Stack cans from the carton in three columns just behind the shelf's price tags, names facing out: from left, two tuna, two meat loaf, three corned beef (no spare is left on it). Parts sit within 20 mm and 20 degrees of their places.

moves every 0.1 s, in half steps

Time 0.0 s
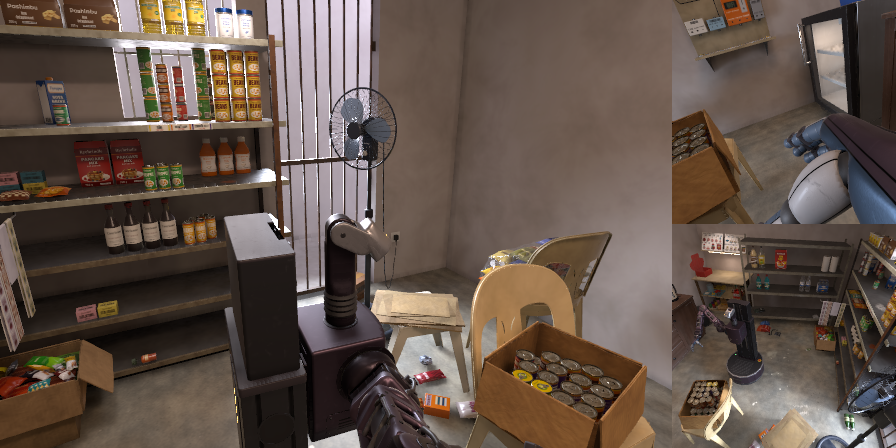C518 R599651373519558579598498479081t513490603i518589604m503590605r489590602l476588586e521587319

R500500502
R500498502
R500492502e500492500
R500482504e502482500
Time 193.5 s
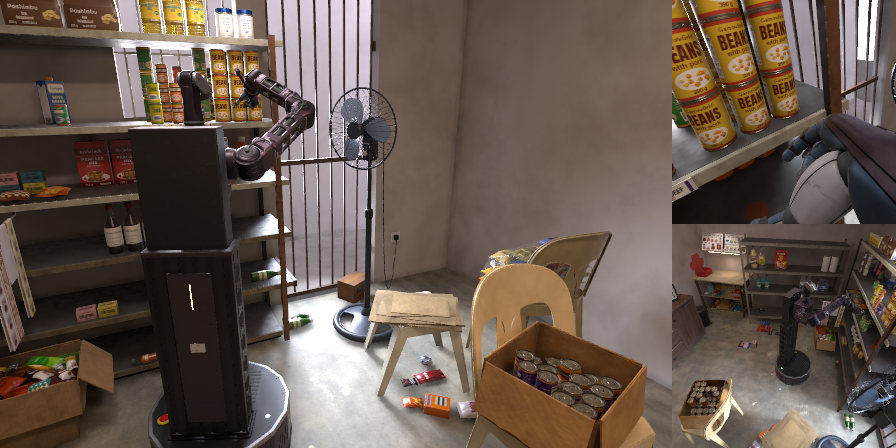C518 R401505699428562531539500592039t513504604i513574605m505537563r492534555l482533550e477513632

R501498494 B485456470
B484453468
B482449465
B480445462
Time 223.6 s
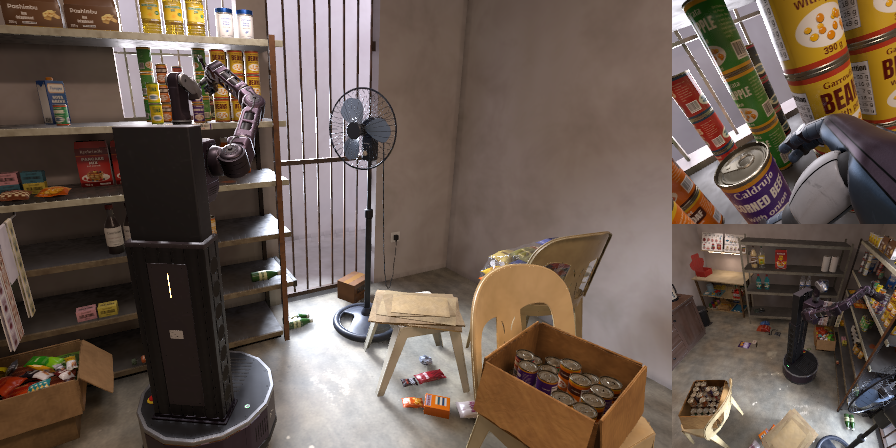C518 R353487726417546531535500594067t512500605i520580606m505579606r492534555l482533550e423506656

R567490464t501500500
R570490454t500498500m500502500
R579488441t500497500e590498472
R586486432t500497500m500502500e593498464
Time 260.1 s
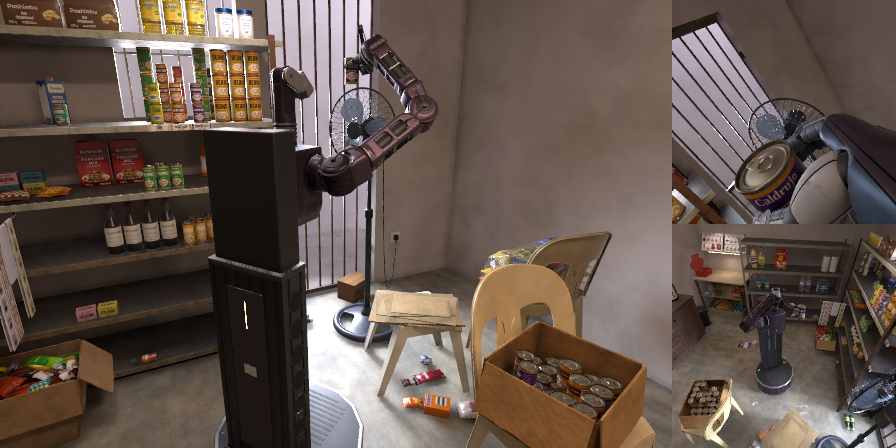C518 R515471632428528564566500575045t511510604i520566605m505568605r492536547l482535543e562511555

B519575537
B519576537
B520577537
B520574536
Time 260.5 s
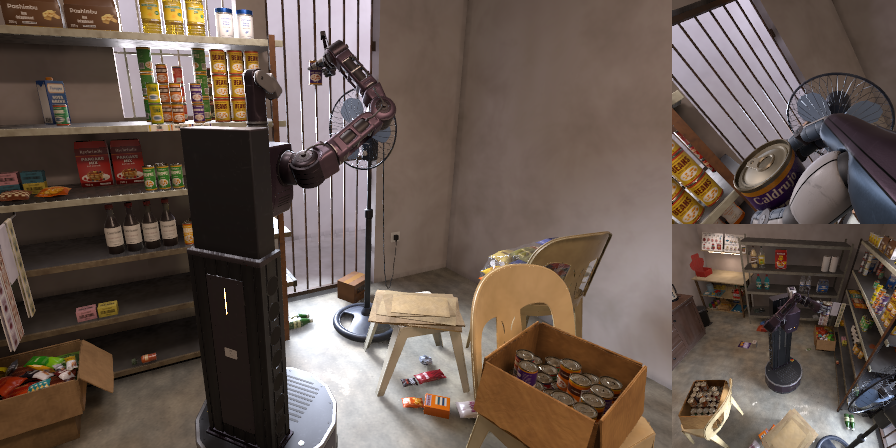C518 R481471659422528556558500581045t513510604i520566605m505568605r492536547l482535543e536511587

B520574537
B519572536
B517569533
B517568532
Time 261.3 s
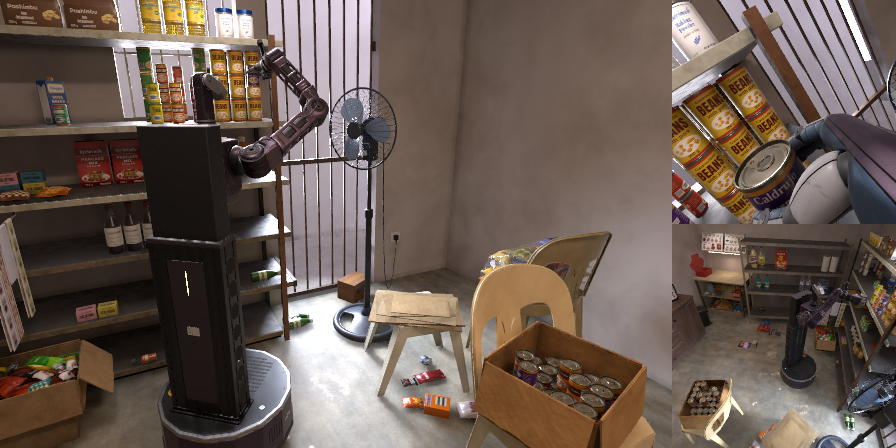C518 R415471698413528541542500591045t513510604i520566605m505568605r492536547l482535543e483511637

B512545522
B511540519
B509534516
B508528514
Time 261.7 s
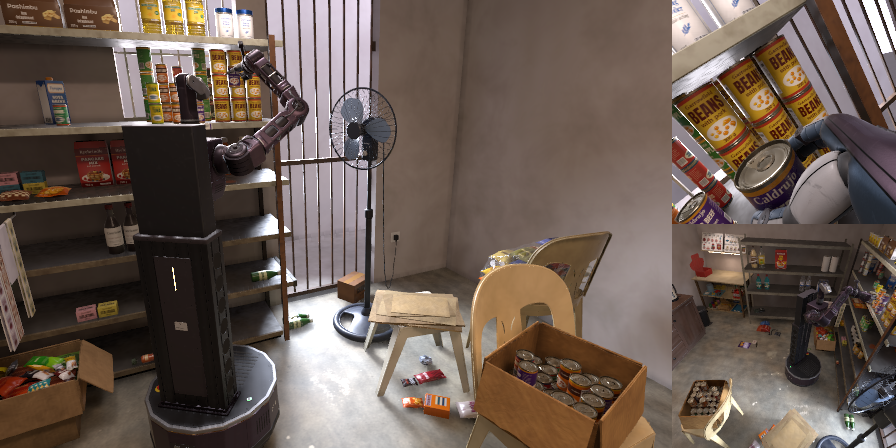C518 R395471706411528536538500593045t513510604i520566605m505568605r492536547l482535543e464511650

B506522511
B504515508
B502509504
Rt502531492i498484497
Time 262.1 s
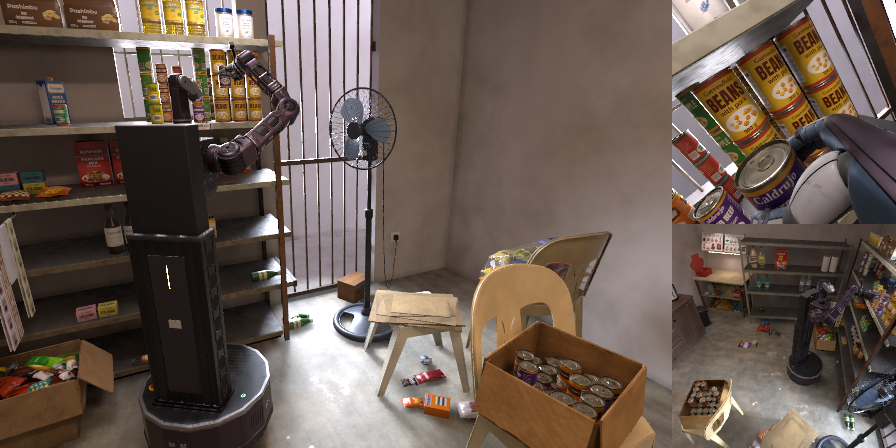C518 R384471711410528534535500594045t513510604i520566605m505568605r492536547l482535543e456511655

hold
hold
hold
hold
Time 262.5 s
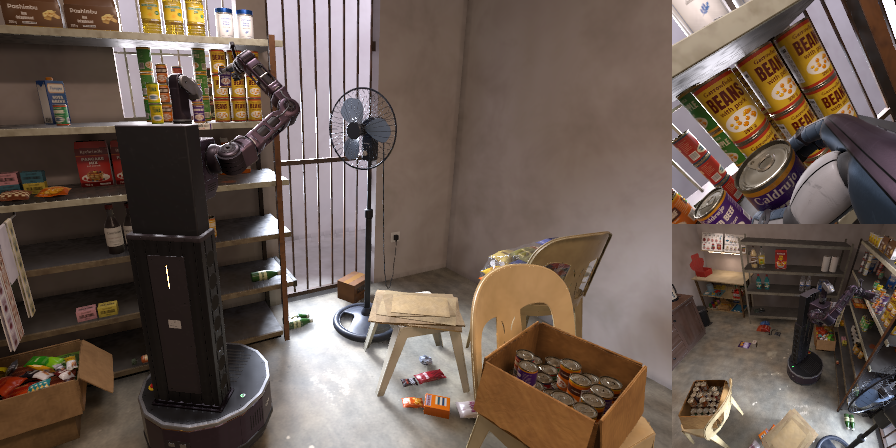C518 R384471710410528534535500594045t512510604i519566605m505568605r492536547l482535543e456511655

hold
hold
hold
R469478509
R440460521500498500500
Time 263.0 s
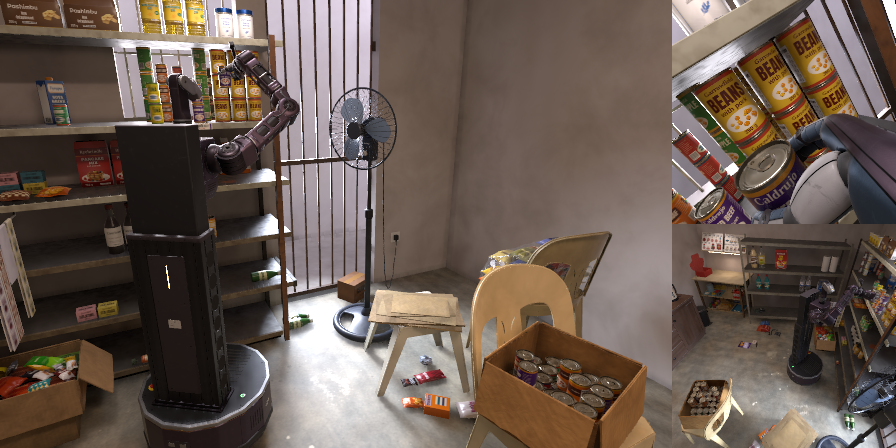C518 R383470711410528534535500594045t512510604i519566605m505568605r492536547l482535543e455510656

R414448532
R409452536500498498500
R415466536
R419484535
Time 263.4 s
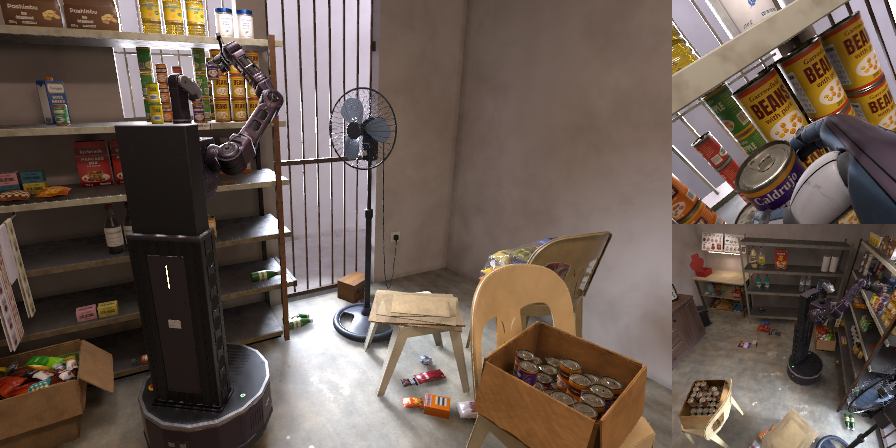C518 R368462718410529532533500594045t512510604i519566605m505568605r492536547l482535543e438502661

R423498535
R421500537
R421502535e428488508
R423504533
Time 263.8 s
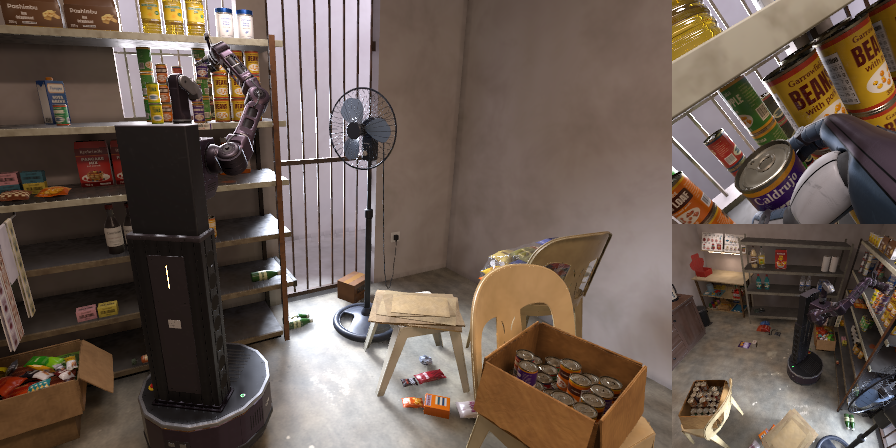C518 R354462725410529532533500594045t512510604i519566605m505568605r492536547l482535543e424500664

R440508525
R461512515
R483514508
R496516500t502524496i500488498m500489498
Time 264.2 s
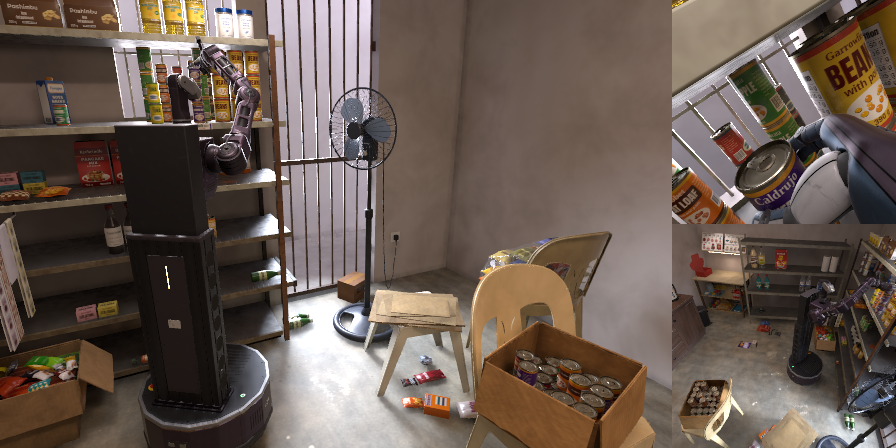C518 R345464730410529532533500594045t512510604i519566605m505568605r492536547l482535543e417500665

R500512498t500508500i500496500m500496500
Rt500499500i500501500m500501500
Rt500497500i499503500m500503500
Rt500496500i499505500m500505500
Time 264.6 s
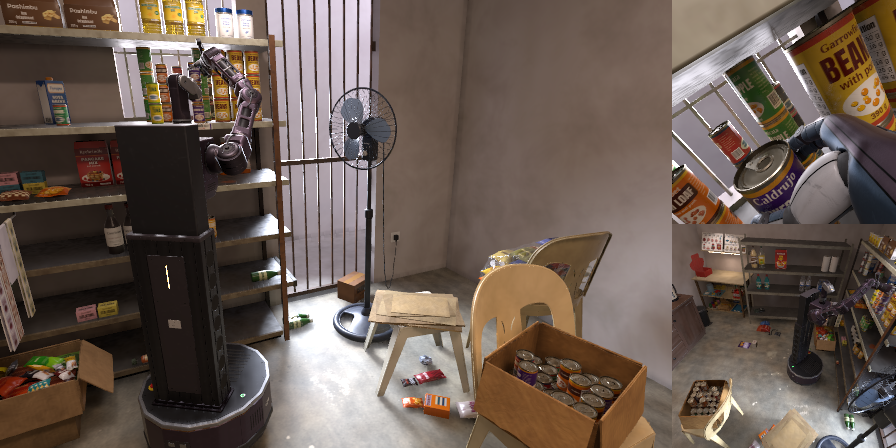C518 R345466730410528532534500594049t512507604i519568605m505570605r492536547l482535543e418501666

Rt500490500i500512500m500512500r500500503l500500501
Rt500493500i501509500m500508500r500499503l501498505
Rt500497500i501505500m500504500r500498506
Ri501500500r500499503l500499502
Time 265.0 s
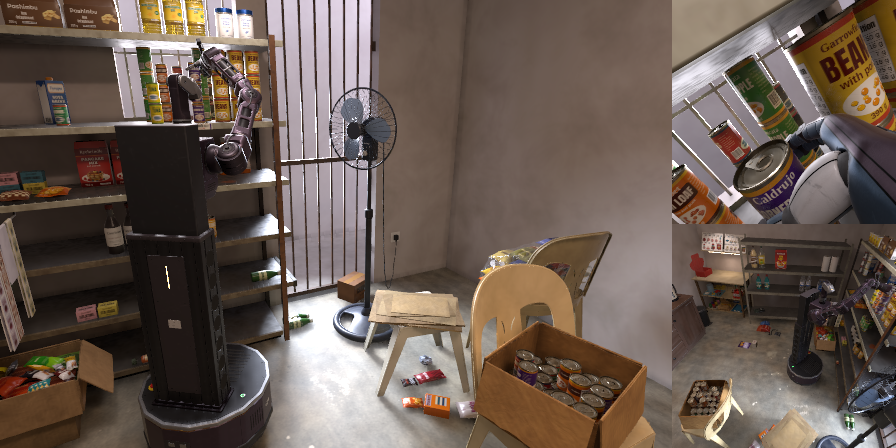C518 R345466730410529532534500594067t512500605i520578606m505579605r492535550l482533547e418501666

Rm500499500l500500501
R502498496m500500499r500500504l500500501
R521496490
R545494482i500501500m500501500r500499502l500500501
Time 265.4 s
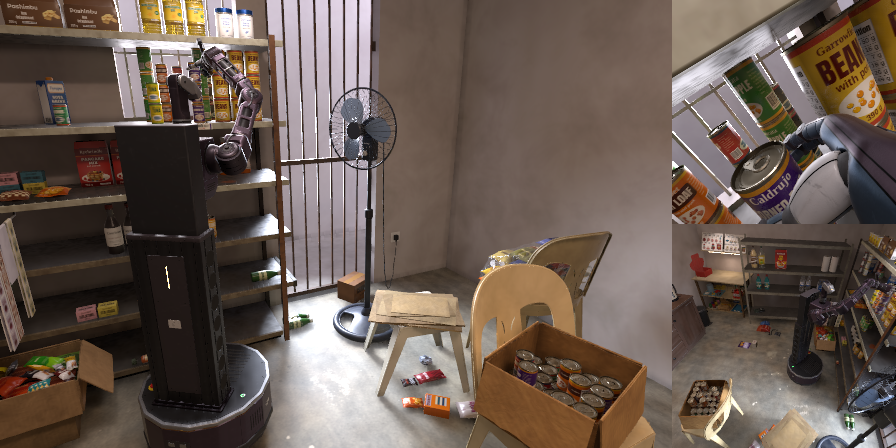C518 R347465729410529532534500594065t512500605i520578606m505578605r492534555l482533548e419501666

R564492476r500500501l500500501
R570492472t500497500i500503500m500503501l500500501
R573492466m500503500e569504484
R577490457e574504477
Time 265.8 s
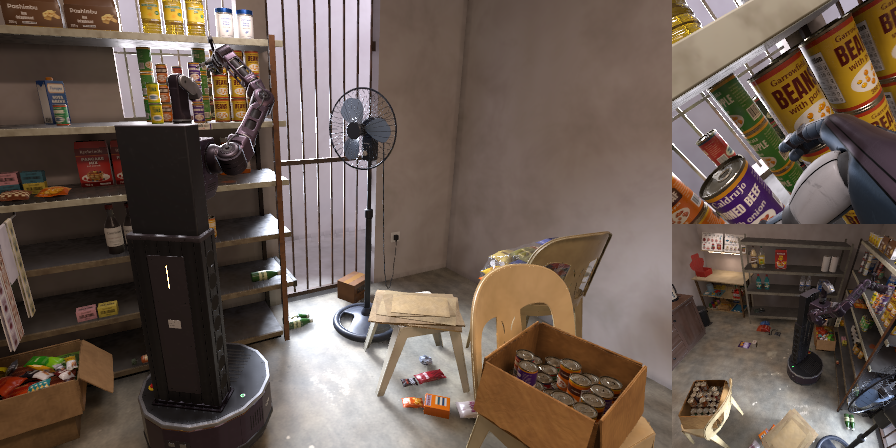C518 R361464723410528533534500594071t512498605i520581606m505581605r492534556l482533549e431502664

R588488446l501500501e582506471
R595488440e583508465
R591488442e580504455
R576490449e566500454
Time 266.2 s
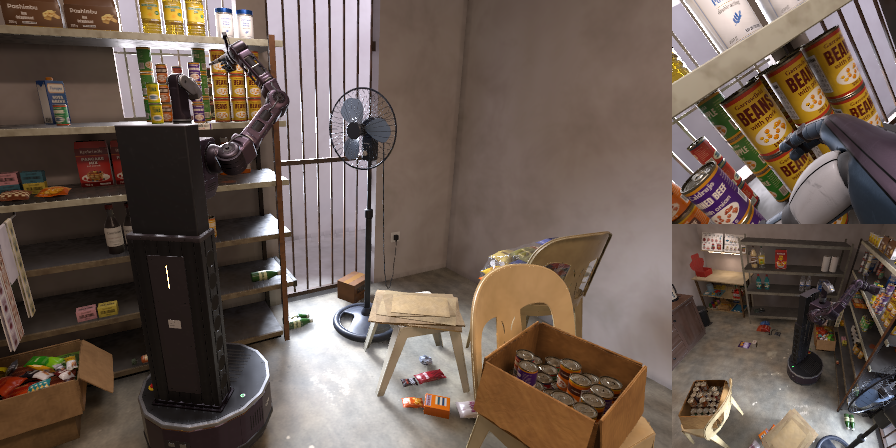C518 R379462713410528533534500594072t512497605i520581606m505582605r492534556l482533550e446503657

R543492468
hold
hold
R494500501
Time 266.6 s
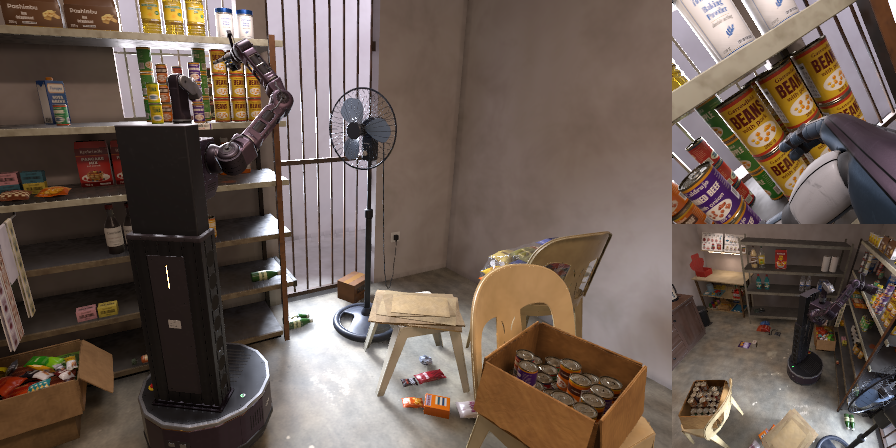C518 R382461710410528532534500594072t512497605i520581606m505582605r492534556l482533550e451503653

hold
hold
R498500498
hold
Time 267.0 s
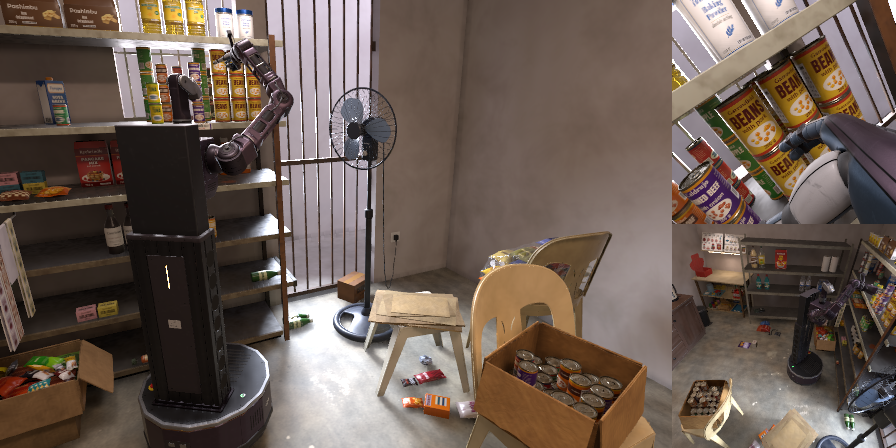C518 R382461710410528532534500594072t512497605i520581606m505582605r492534556l482533550e451503653

hold
hold
hold
hold
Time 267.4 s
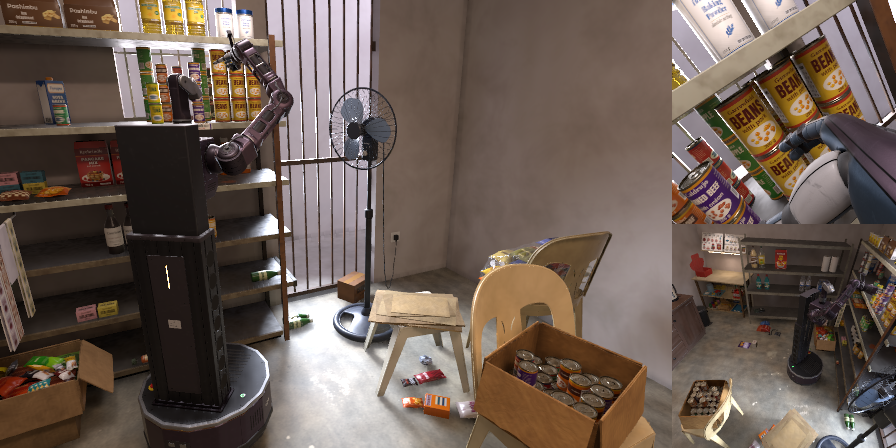C518 R382461710410528532534500594072t512497605i520581606m505582605r492534556l482533550e451503653

hold
hold
hold
hold
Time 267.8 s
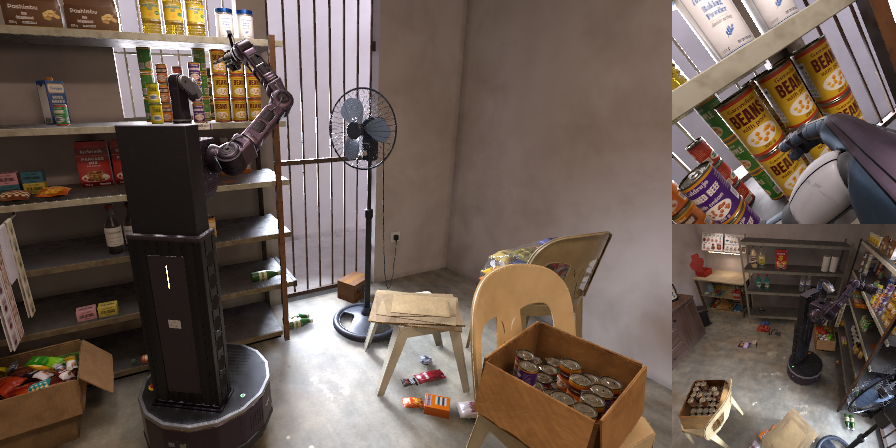C518 R382461710410528532534500594072t512497605i520581606m505582605r492534556l482533550e451503653

done
